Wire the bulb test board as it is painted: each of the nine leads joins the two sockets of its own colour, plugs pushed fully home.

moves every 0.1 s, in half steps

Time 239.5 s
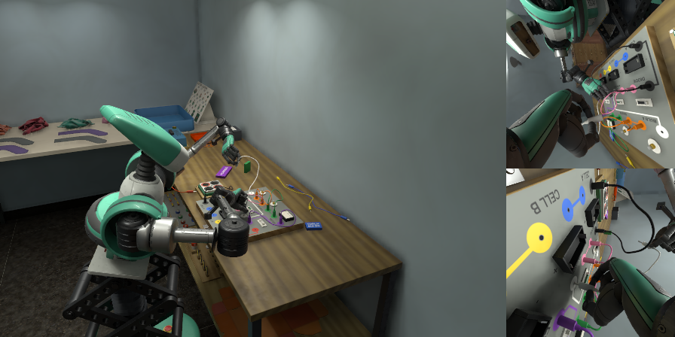C524 R496701592574564519475500597000t518535606i519556608m507545563r490542556l478542551e487658478 L487665636569564467543501590001t518466607i520444608m507455562r489457555l478458550e404679654

hold
hold
hold
hold
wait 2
R497500498
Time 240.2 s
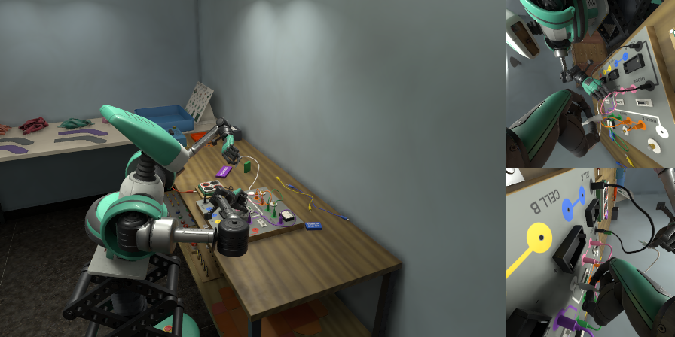C524 R496701592574564519475500597000t518535606i519556608m507545563r490542556l478542551e487658478 L487665636569564467543501590001t519466607i520444608m506455563r489457555l478458550e404679654

R492502497
R491502496
R492504497
R495508496
R497512498t502518489r500501500
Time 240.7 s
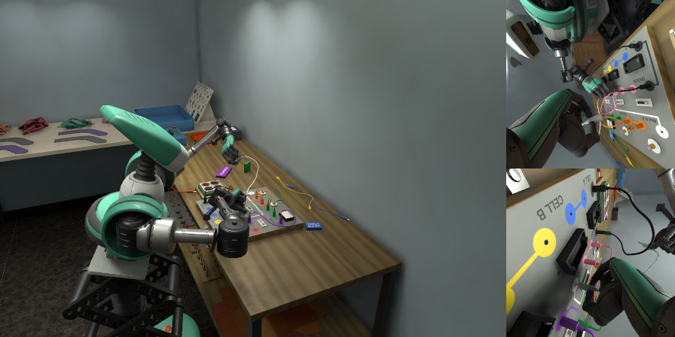C524 R495702591574564519475500597000t518535606i519556608m507545563r490542556l478542551e487659478 L487665636569564467543501590001t519466607i520444608m506455563r489457555l478458550e404679654

R498514496
R499518494
R500522493e500504497
R500522493
R500524493
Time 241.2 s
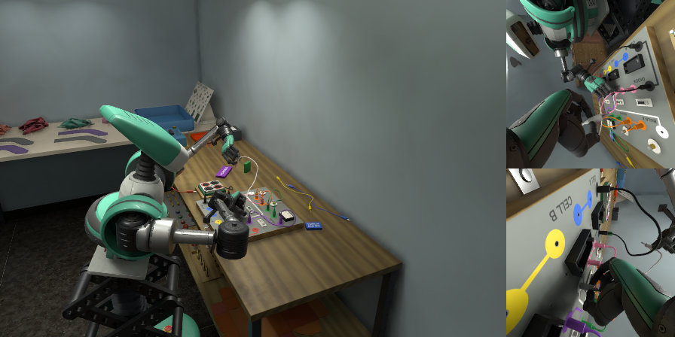C524 R495704591575563520475499597000t517536605i518556608m507545563r490543556l478542551e487660477 L487665636569564467543501590001t519466607i520444608m506455563r489457555l478458550e404679654

R500528493
R500526493
hold
hold
L503498500
hold
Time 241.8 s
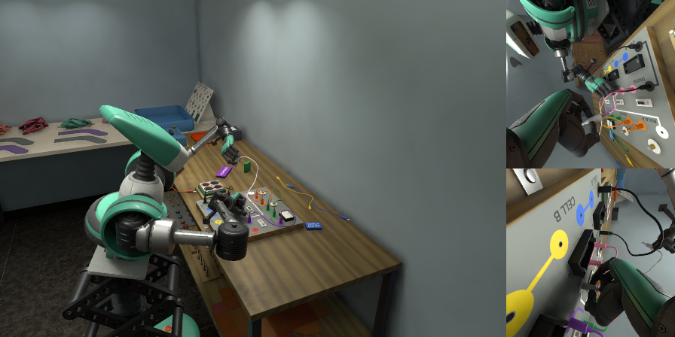C524 R495705591575564520475499597000t515537604i518557608m507545563r490543556l478542551e487661477 L487665636569564467543501590001t519466607i520444608m506455563r489457555l478458550e404679654

hold
hold
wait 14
R501516496t505517492i504480487 L515506504
R500510497t505513494i504483490m500500502r500500501l500500501 L530512507
R500506497t503503499i501495496m500499506r500497503l500499503 L549518512
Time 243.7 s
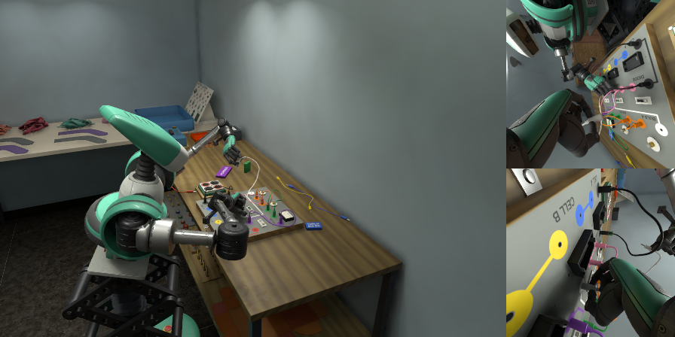C524 R495705591574564519475499597000t515537604i518557608m507545563r490543556l478542551e487660477 L490666636569564466543501590001t519466607i520444608m506455563r489457555l478458550e405678654

R501504498t502493502i499506499m500498508r500498508l501499505 L562524514
R501504498t502492502i499509499m500499505r500498508l501498504 L572538517t501490495
R498498499t502490503i499509500m500500503r500500506l500499503 L572552517t502488494i501510494
R488484499t500495501m500500503r500500503 L553574512501500498500t502486492i501512492
R478466496i500501500m500501505r500500503l500500502 L528590506t502485491i502514491
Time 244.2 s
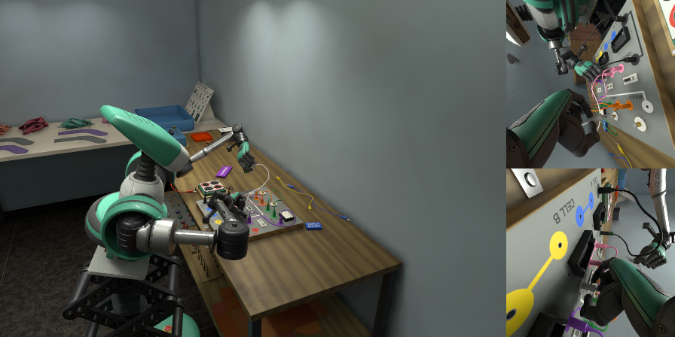C524 R494704590574564519475500597014t518527607i517567608m507543571r490540565l478540557e487660477 L506677640568565466544501590001t519465606i521444608m506455563r489457555l478458550e416677653

R474442495t500501499m500501503r500500502 L509592502t502486492i501513491
R479418492499500502500i500499500r500501500l501500502 L500578500t502488493i501511493e479524494
R492402481499502504500r500500499e501438486 L500558500t501492496i501507496m500500499
R501402466498504509500e498436469 L500542500
R508424436497506510500l500499501 L500522500
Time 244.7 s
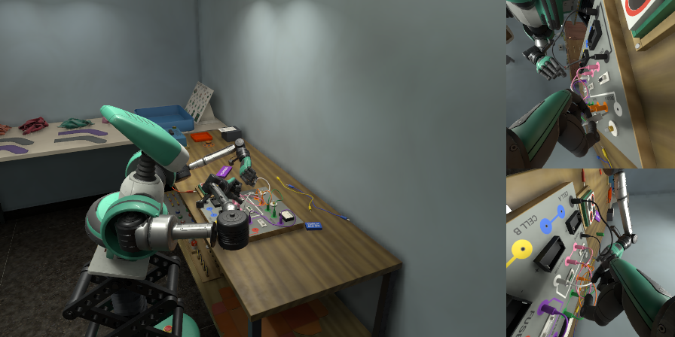C524 R490684586573566518477500597013t518528606i517567608m507544574r490540566l479540559e487647474 L507696640569564467544500590001t520465606i519444608m507455562r489457555l478458550e413683651

R510452410497506510500
R515470394497506510500
R516482389498506513500e470488387
R516486389498506513500
R516486389496506512500
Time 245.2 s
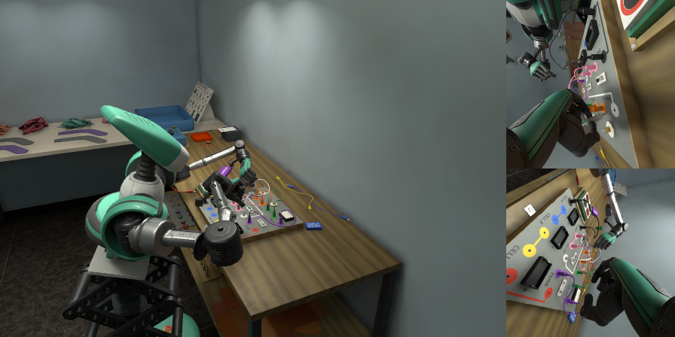C524 R493676561566574513481499598013t518528606i517567608m507544574r490540566l478539560e481643448 L507697640569564467544500590001t520465606i519444608m507455562r489457555l478458550e412683651

R516486389496506512500
R519488389496506512500
R525488391498506513500
R527486390498506513500
R523486390498506513500
